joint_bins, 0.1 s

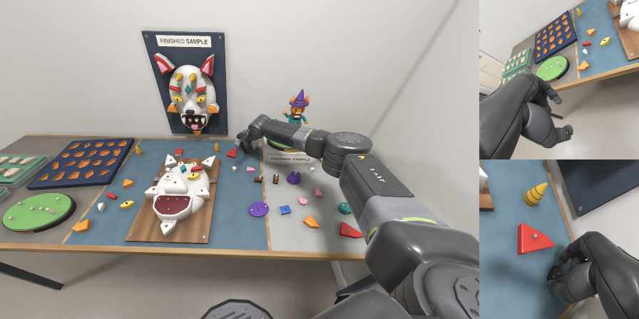R joints 81 34 -92 55 69 -42 10, 687 -291 16, 6 -18 -98, 96 29 0, 12, tips 15 27 124, 16 66 126, 7 44 69, -9 40 61, -20 39 55. L joints 86 118 -65 137 93 -66 23, 274 419 224, 0 0 -100, -100 0 0, 24, tips 15 -20 124, 15 -74 125, 6 -44 74, -10 -40 66, -21 -39 59. Torso joints 294. Base. Camera 90 -29 551, 69 -27 -68, -35 -94 1

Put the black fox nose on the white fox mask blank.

128 128 128 128 128 128 128 0 128 128 128 128 128 128 128 128 127 127 128 127 128 128 127 128 128 128 128 128 128 128 65 128 128 128 128 128 128 128 128 128 128 128 128 128 128 128 128 128 128 128
